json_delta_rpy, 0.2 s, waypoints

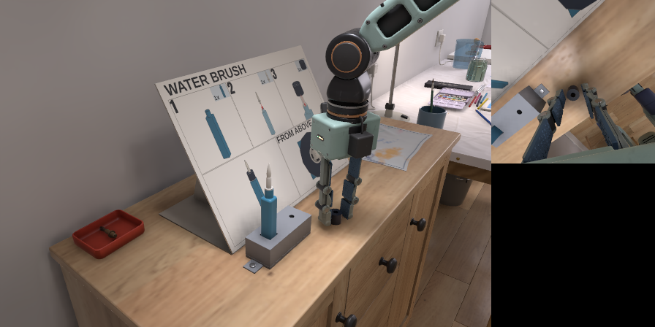R 433 65 26, 1 0 -100, -43 -90 0, 36. Base. Camera 185 617 417, 57 -69 -45, -78 -63 -2

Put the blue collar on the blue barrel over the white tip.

{"arm": {"position": {"x": 0.1, "y": 0.1, "z": 0.2}, "grip": 0.00}, "base": {"forward": -0.2, "left": -0.1, "turn_left": 0.0}}
